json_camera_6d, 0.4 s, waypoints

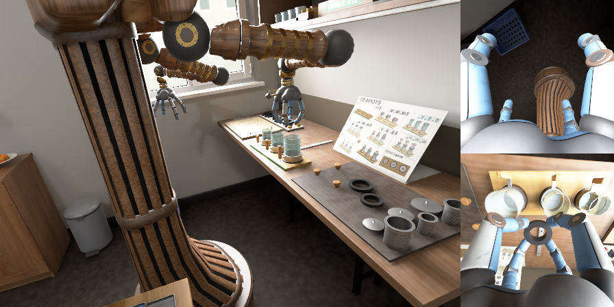R 300 -170 1265, 12 91 39, 41 -40 82, 56, tips 0 -36 178, 39 0 178, 0 39 178, -37 0 178. L -401 -257 1634, 11 91 40, 80 -32 50, 195, tips 0 110 179, 110 0 179, 0 -110 179, -110 0 179. Base. Camera 570, -12 -91 -39
{"right": {"position": [0.300, -0.170, 1.265], "rotation": [-0.907, -0.063, 0.417, 0.406, -0.400, 0.822], "gripper": 0.056, "thumb": [0.000, -0.036, 0.178], "index": [0.039, 0.000, 0.178], "middle": [0.000, 0.039, 0.178], "ring": [-0.037, 0.000, 0.178]}, "left": {"position": [-0.401, -0.257, 1.634], "rotation": [-0.586, -0.260, 0.768, 0.802, -0.320, 0.504], "gripper": 0.195, "thumb": [0.000, 0.110, 0.179], "index": [0.110, 0.000, 0.179], "middle": [0.000, -0.110, 0.179], "ring": [-0.110, 0.000, 0.179]}, "base": [0.000, 0.000, 0.000]}

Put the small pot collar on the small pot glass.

{"right": {"position": [0.221, -0.210, 1.381], "rotation": [-0.907, -0.060, 0.418, 0.404, -0.405, 0.820], "gripper": 0.041, "thumb": [0.000, -0.028, 0.174], "index": [0.024, 0.000, 0.173], "middle": [0.000, 0.025, 0.173], "ring": [-0.023, 0.000, 0.173]}, "left": {"position": [-0.401, -0.257, 1.634], "rotation": [-0.586, -0.259, 0.768, 0.802, -0.320, 0.504], "gripper": 0.195, "thumb": [0.000, 0.110, 0.179], "index": [0.110, 0.000, 0.179], "middle": [0.000, -0.110, 0.179], "ring": [-0.110, 0.000, 0.179]}, "base": [0.000, 0.000, 0.000]}
